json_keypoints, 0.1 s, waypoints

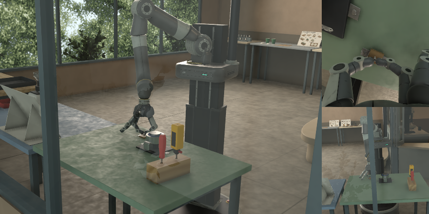R 335 -182 820, 0 0 -100, 10 -100 0, 3, tips 0 -16 158, 30 121 160, 0 11 161, -30 125 157. Camera 2114 914 1529, -84 -47 -26, -49 87 2
{"arm": {"points": [334.7, -182.4, 940.3, 333.4, -170.3, 820.3, 335.7, -193.5, 820.2], "thumb": [0.0, -15.9, 158.3], "index": [30.3, 121.4, 160.0], "middle": [0.0, 10.7, 160.5], "ring": [-30.3, 125.1, 156.6]}}

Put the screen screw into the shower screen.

{"arm": {"points": [334.8, -182.4, 944.6, 333.7, -172.0, 824.6, 335.6, -191.9, 824.6], "thumb": [0.0, -14.0, 156.7], "index": [30.3, 115.1, 165.1], "middle": [0.0, 5.5, 158.1], "ring": [-30.3, 112.7, 166.2]}}
